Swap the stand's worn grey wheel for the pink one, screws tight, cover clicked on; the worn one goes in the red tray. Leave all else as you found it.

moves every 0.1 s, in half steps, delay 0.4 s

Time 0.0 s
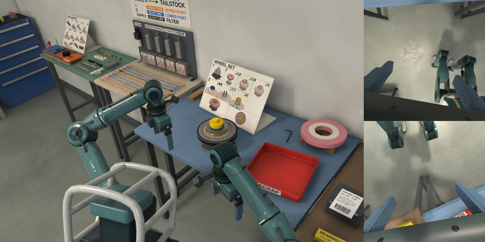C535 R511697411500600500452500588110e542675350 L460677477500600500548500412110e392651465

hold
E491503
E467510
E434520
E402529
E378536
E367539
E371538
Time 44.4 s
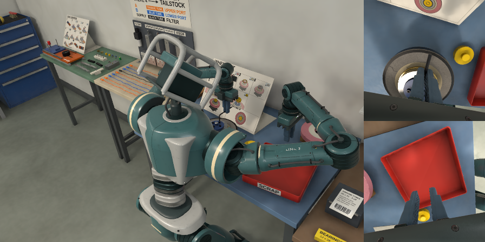C535 R582700488500600500429500430020e594651414 L529710561498600498565500424004e461668591

L495504504500486500500
L492504505500482500500
L492504505502480501500
L491504507502476501500e487494502
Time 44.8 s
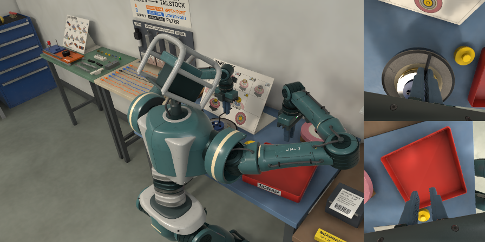C535 R582700488500600500429500430020e594651414 L529711561498600498566500425004e461669591

L489502507501472498500
L487502506501468498500
L489502507502470501500
L492502505502482501500
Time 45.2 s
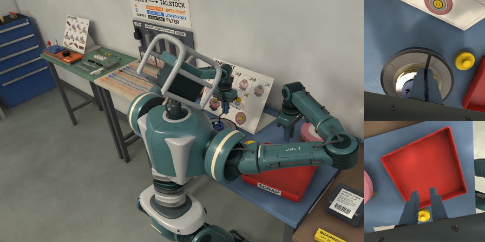C535 R582700488500600500429500430020e594651414 L528711563498600497576500435004e460669592

hold
L500502500500500500500
hold
L500502500500498500500
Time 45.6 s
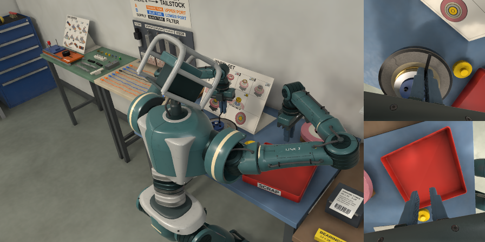C535 R582700488500600500429500430020e594652414 L525711564499600497589500454004e456668593

L494502503502484501500
L488502505502470501500
L485502505501466498500
L485502505500466500500
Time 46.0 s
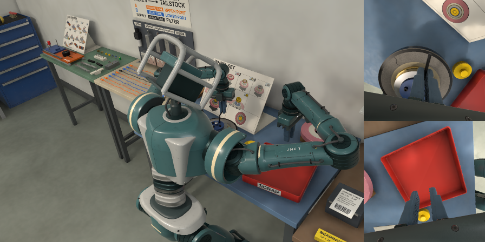C535 R582700488500600500429500430020e594652414 L525712564499600497589500455004e456668593

L491502504502478501500
hold
hold
L500494500
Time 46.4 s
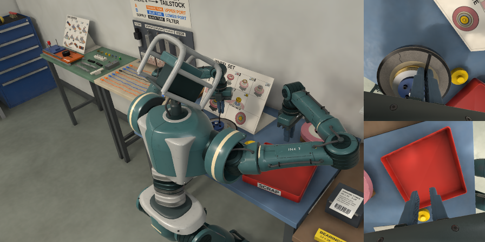C535 R582700488500600500429500430020e594652414 L522712565500600497597499478004e452669593

L500486500500502500500
L503482499500508500500
L506484497500516500500
L514490492500532500500
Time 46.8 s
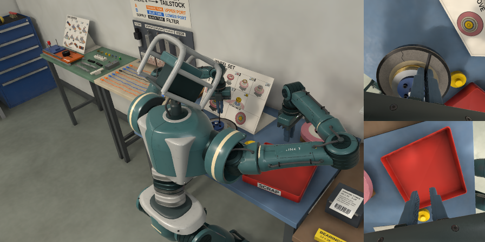C535 R582700488500600500429500430020e594652414 L522712565500600497598500481004e452669593

L521498489499548502500
L522502490497554501500e526496495
L521502489497554501500
L521500489500550500500
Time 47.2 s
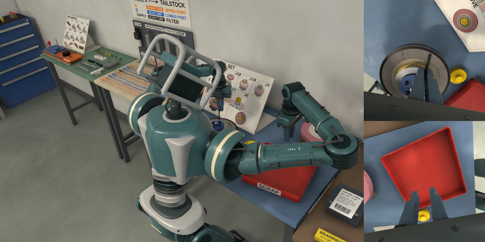C535 R582700488500600500429500430020e594652414 L523708565499600497596500471004e453667593

L518502490500544500500
L510502494498526499500
L503500499
L500500500500500500500
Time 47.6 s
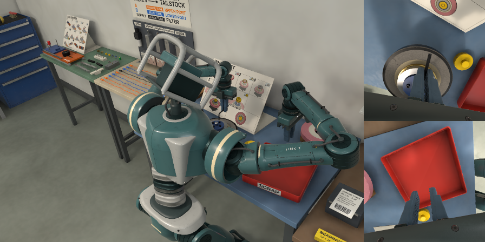C535 R582700488500600500429500430020e594651414 L528708562496600497574501432004e461667591

L500500500
hold
L499504502503500499500
L499508502506500497500
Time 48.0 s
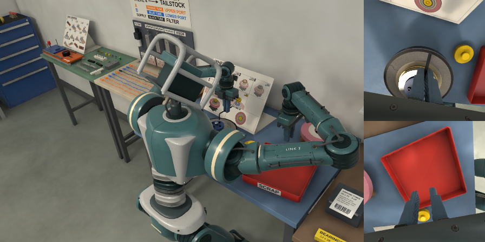C535 R582700488500600500429500430020e594651414 L529708561496600497565500424004e462667591

L499508502506498497500
L499508502504496498500
L497508501503496499500
L496506502502496501500
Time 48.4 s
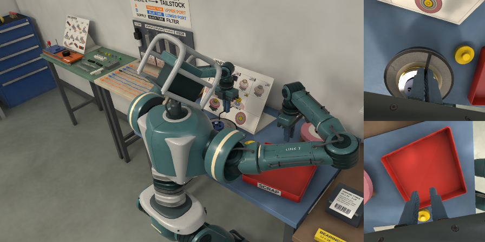C535 R582700488500600500429500430020e594651414 L529709561497600499565501424004e462667591

L498506503500496500500
L499506502500494500500
hold
L502502501
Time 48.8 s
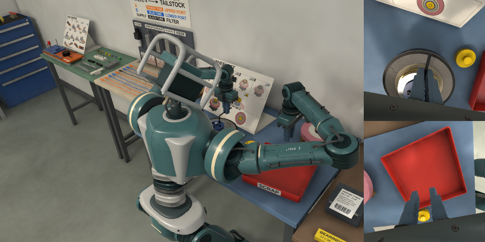C535 R582700488500600500429500430020e594651414 L529711562498600502567502426004e462668591

L501500503
L499500502
hold
L497500501
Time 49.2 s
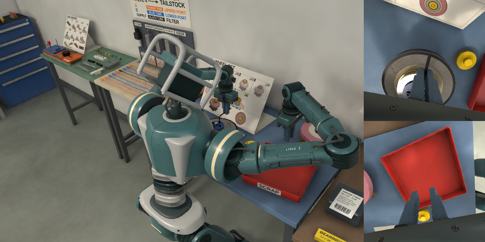C535 R582700488500600500429500430020e594651414 L529712562498600502569503428004e461668591

L498500499
hold
L499500497
L501500498
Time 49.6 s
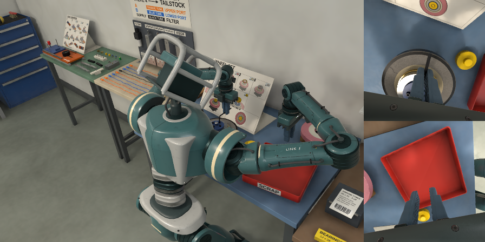C535 R582700488500600500429500430020e594651414 L529712562498600502569502428004e461668591

hold
L503500499
hold
L502500501
L502500501499502497500
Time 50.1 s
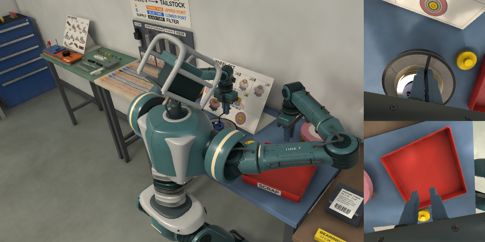C535 R582700488500600500429500430020e594651414 L529712562498600502569503428004e461668591

L502500501501504498500
L500502500500504500500
L501502498500504500500
L501502498500504500500
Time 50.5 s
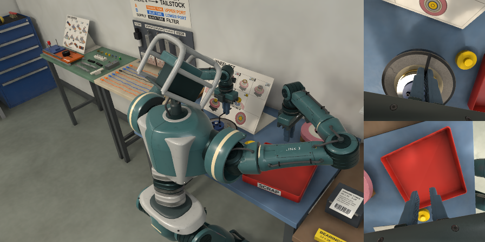C535 R582700488500600500429500430020e594651414 L529712562498600502569503428004e462668591

hold
L499502502500496500500
L495502504500488500500
L494502506500482500500
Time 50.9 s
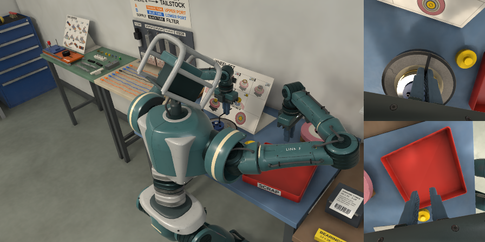C535 R582700488500600500429500430020e594651414 L529712562498600501567502425004e462668591

L491502507500480500500
L491502507502476501500
L489502507502472501500
L486502508500468500500
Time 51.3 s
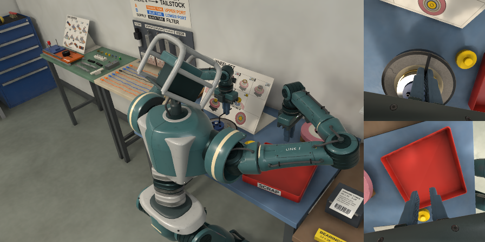C535 R582700488500600500429500430020e594651414 L529712562498600501571502429004e461669591

L485502510500466500500
L489502507501478503500
hold
hold
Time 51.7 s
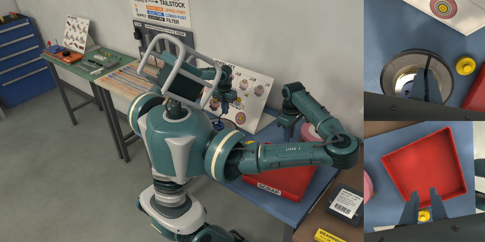C535 R582700488500600500429500430020e594651414 L527712563499600501582502443004e458669592

L491504504499482502500
L484504507499468502500e486496504
Re502508501 L482504508499462502500e482494503
L483504506499464502500
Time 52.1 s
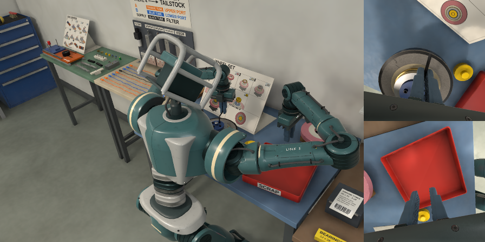C535 R582700488500600500429500430020e594651414 L526712564499600502588502452004e457669592

L484504504499466502500
L484504504501466503500
L483502501501466503500
L486502501502470501500
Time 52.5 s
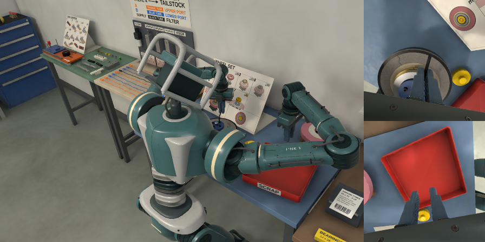C535 R582700488500600500429500430020e594652414 L523712565499600501596502472004e454668593

L491494499500482500500
R498500503503496499500 L497482501
R487494522513478501500 L501452498
R475488546523458500500 L507434492499506495500
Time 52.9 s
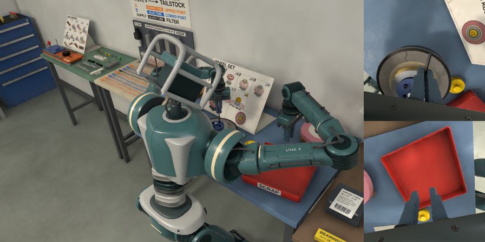C535 R582700488500600500429500430020e594652414 L519712566498600500600502498004e450668593

R466484561532446498500 L528450465491526476500
R460484567535440500500 L546480439483546458500
R458482568537436501500e504504509 L555494426481554449500
R457480570539436500500 L556496424479554448500
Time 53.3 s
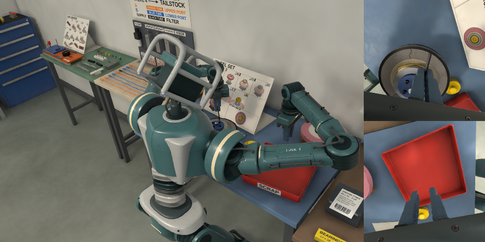C535 R580699491499600507437505422020e594653414 L519705566499600500600501502004e451664593

R457480570539436500500 L553496422478554447500
R458480568538436499500 L553494422478554447500e491548499
R456480567538438499500 L546494430482550452500
R455478564537438501500 L537494441485542459500
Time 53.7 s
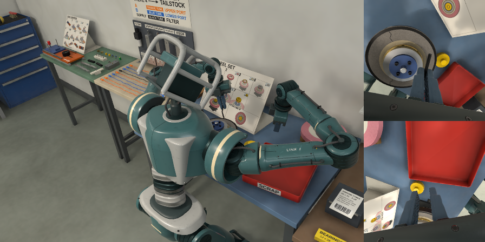C535 R572696504493596528473525407020e595653416 L527700554522597487593475475004e450668594

R453478563537436501500e509518545 L522496467491524476500
R454484561537440501500 L506500490
R457504553528458500500 L501500498498500499500
R459524546516476500500
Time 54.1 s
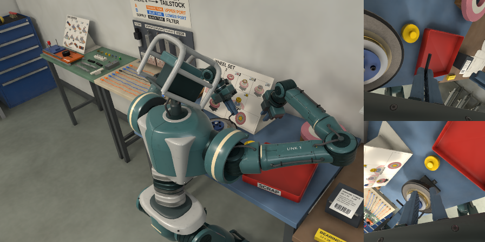C535 R562692520474585547517552416020e597657422 L539699538545579459561439449004e450678593

R467534536507490500500
R474534529
R480532523e498504527
R483526518
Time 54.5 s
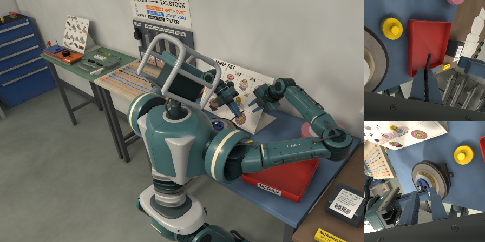C535 R551690534452571551548570447020e598663436 L541698533548572451548431446004e450682592

R490514508
hold
R500500500
hold
